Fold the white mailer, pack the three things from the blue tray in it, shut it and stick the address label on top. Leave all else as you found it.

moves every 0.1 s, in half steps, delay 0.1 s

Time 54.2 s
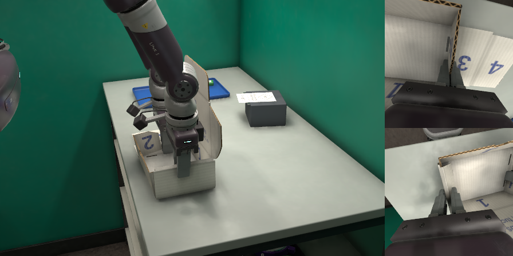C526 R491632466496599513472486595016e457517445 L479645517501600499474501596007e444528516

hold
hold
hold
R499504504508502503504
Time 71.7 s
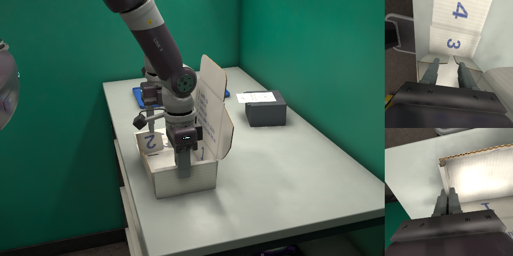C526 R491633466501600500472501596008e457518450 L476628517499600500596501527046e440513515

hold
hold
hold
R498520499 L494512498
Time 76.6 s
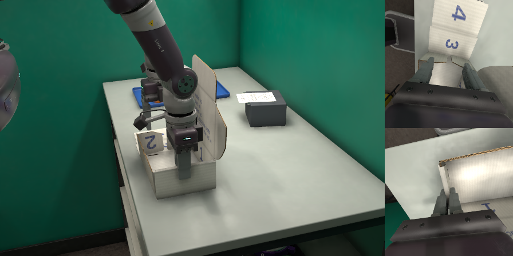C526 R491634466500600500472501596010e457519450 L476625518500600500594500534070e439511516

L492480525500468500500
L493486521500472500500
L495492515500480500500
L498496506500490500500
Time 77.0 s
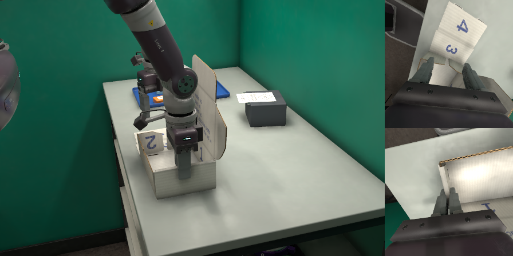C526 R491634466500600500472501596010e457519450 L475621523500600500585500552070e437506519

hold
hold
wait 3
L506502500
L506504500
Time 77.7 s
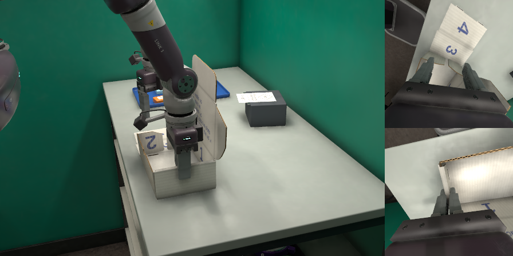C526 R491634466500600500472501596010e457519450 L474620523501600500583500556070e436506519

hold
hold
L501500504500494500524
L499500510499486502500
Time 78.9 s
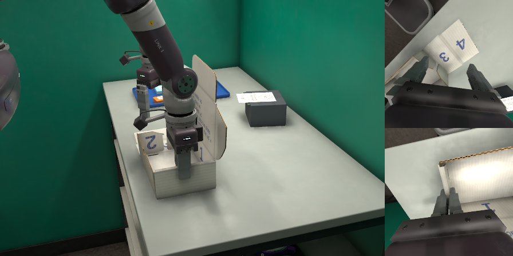C526 R491634466500600500472501596010e457519450 L472621533500600500552500585094e435506525

L495500528502464501500
L493500527502466501500
L493502527500466500500
L492502529500464500500
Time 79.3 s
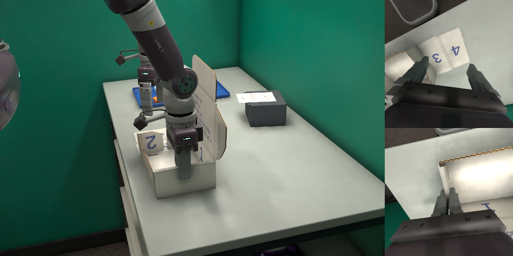C526 R491634466500600500472501596010e457519450 L470621539500600500528500596094e434506529

L492502529500464500500
L493500527502464501500
L492502529502466501500
L490504535500466500500
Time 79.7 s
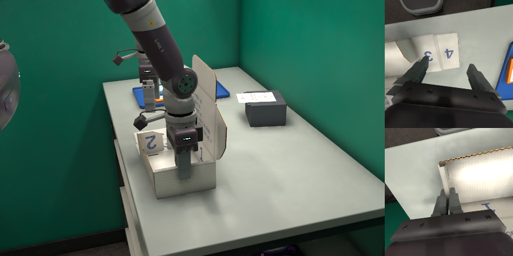C526 R491634466501600499472501596010e457519450 L468621545500600500501500600094e433506533

L486512546499466502500
L485518558499468502500
L483530570500478500500
L478540577
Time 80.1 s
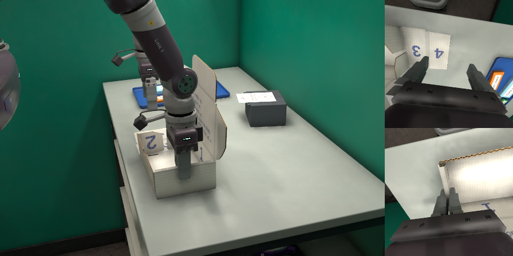C526 R491634466501600500472501596010e457519450 L465623555500600500476500597094e431508540

L481534563
L488524542502500501500
L497512520
L500504506
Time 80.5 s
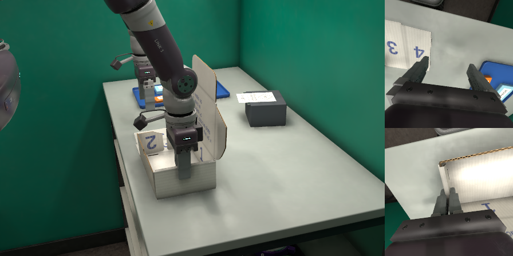C526 R491634466501600499472501596010e457519450 L461630569500600499472501596094e430515549

hold
hold
hold
hold
R499522497506500502500 L504528501
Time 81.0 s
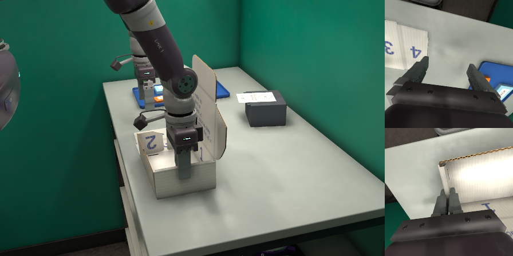C526 R491634466500600499472501596010e457519450 L461630569500600500472500596094e429515549

R499522496509500503500 L504556501
R499522496509500503500 L503564497
R499522496508500503500 L504552493
R499522497506500502500 L505532485
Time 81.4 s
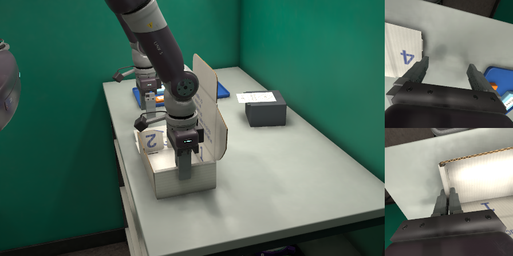C526 R492634466499600505472495596010e458518448 L461641569499600500472500596094e432523551

L506514481
R498522499497500501500 L506498481
R497522501494500500500 L505488485
R497522503492500499500 L506478483
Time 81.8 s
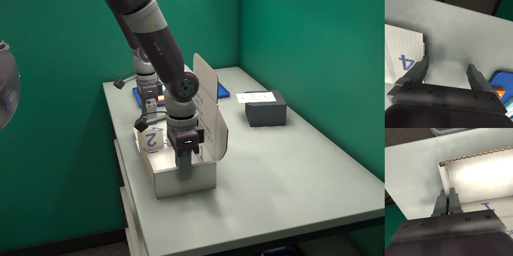C526 R492634466499600505472495596010e458518448 L462644567500600500472500596092e433527549

R497522501494500500500 L507472479
L509468473
L511468468
L513470460
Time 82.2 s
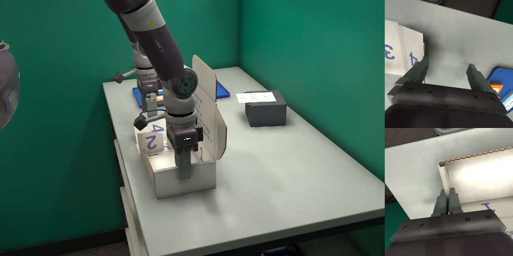C526 R492634466501600500472500596010e458519450 L463637563500600500472500596092e433521547

L516476453500500500500
L519482445
L517482443
L519468445
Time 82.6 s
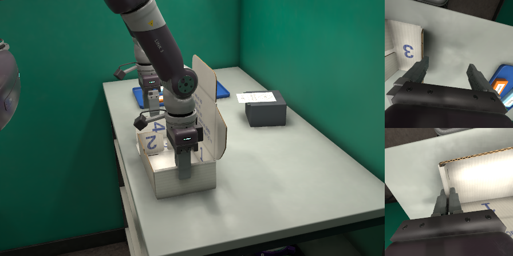C526 R492634466500600500472500596010e458519450 L466632555500600500472500596093e434515540

L518458447
L520456441
L523460432
L525474426
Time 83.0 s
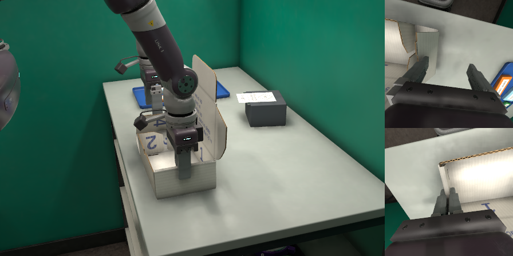C526 R492634466500600500472500596010e458519450 L469623541500600501472499596094e434509532

L526488424
R498522499500500500500 L526504424
L523516427
L519526439
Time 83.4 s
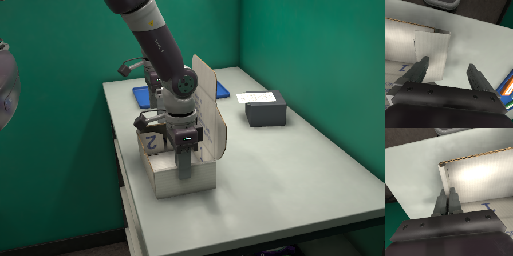C526 R492634466501600500472501596010e458519450 L474621525500600501472499596094e436506521

L515532448500500500466
L511530468
L506524483500502500460
L503524492498502499486
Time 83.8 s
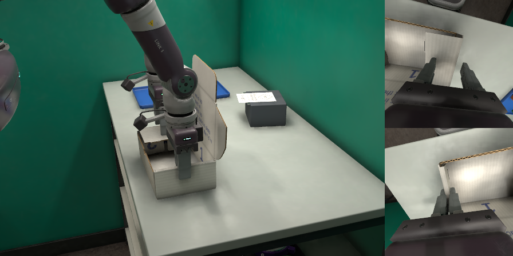C526 R492634466501600500472500596010e457519450 L477627515500600501472499596050e439512514

L501528496497500501490
L502532501
L501538504502500501496
L499540508
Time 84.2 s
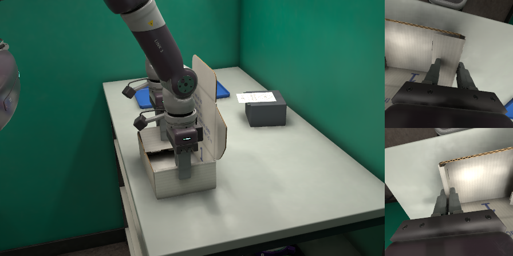C526 R492634466501600500472500596010e457519450 L477632514500600499472501596037e441516514

R498522499 L497536514506500502487
L497520516511500504500
L494510517515500505475
L496506513511500504500
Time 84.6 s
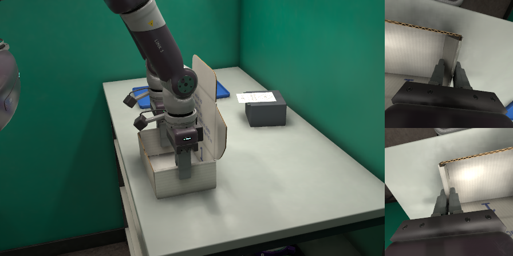C526 R492634467501600500472500596010e457519450 L477637516499600505472495596019e443521513

hold
hold
hold
hold
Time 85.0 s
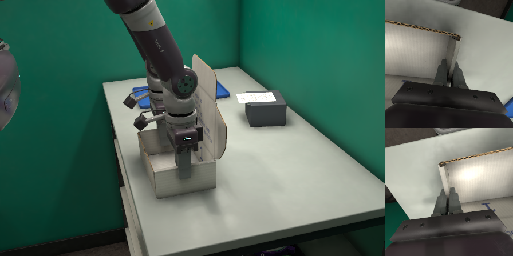C526 R492634467501600500472500596010e457519450 L477638517499600506472494596014e443521513

L498498506504500501510
L498486499494500500506
L502472494484500497500
L504466495475500494500
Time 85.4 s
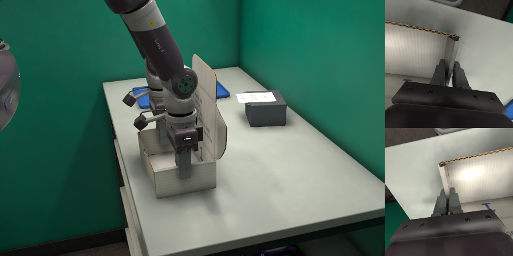C526 R492634467501600500472500596010e457519450 L476637517499600504472496596022e442520514

L503470499473500491500
Re502518501 L501482503483500494500e495482526
hold
L501498503498500499479
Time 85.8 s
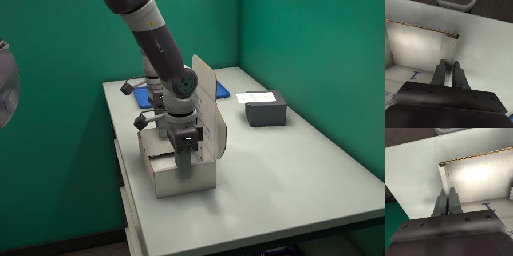C526 R492634467501600500472500596010e457519450 L477631516504599487472514595021e440515519

L501500503500500500500
hold
hold
hold
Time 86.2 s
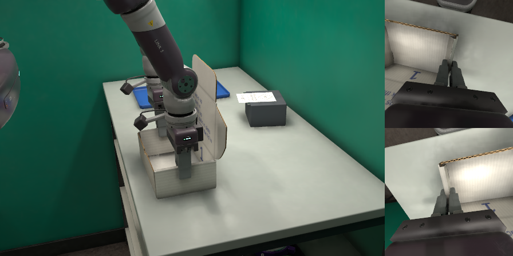C526 R492634467501600500472500596010e457519450 L477631516504599487472514595011e440515520

hold
hold
hold
hold
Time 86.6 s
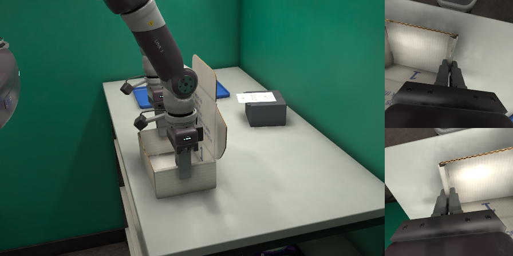C526 R492634467501600500472500596010e457519450 L477631516504599487472514595011e440515520

hold
hold
L502500501500500500505
L503506499
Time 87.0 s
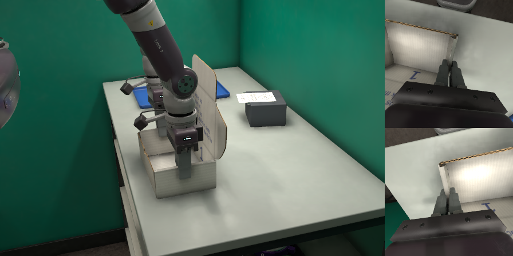C526 R492634467501600500472500596010e457519450 L477631516504599487472514595010e440515520

L503514497
L503522497
L504528495
L504530495504500501505
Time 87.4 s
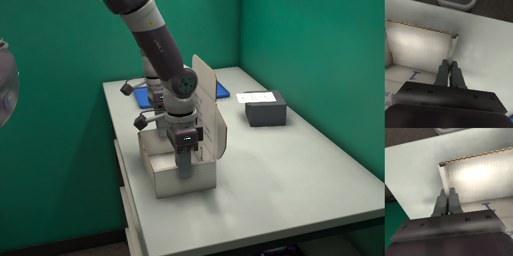C526 R492634467501600500472501596010e457519450 L477632516504599487472513595011e441515520

L503530497506500502500
hold
hold
hold
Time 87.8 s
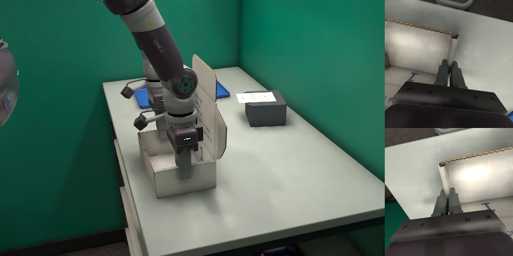C526 R492634467501600500472500596010e457519450 L477633516504600491472510596012e442517518

L501520498505500504490
L499516502513500506500
L499514504518500508500
L500514506521500507500
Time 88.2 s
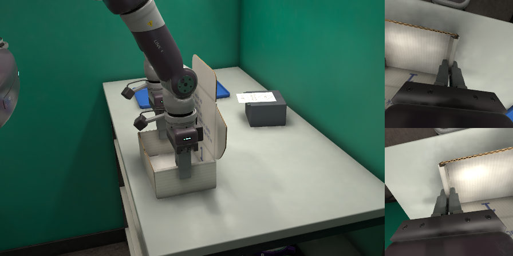C526 R492634467501600500472500596010e457519450 L477633516501600497472503596011e442516517

L500514506515502505500
hold
hold
hold
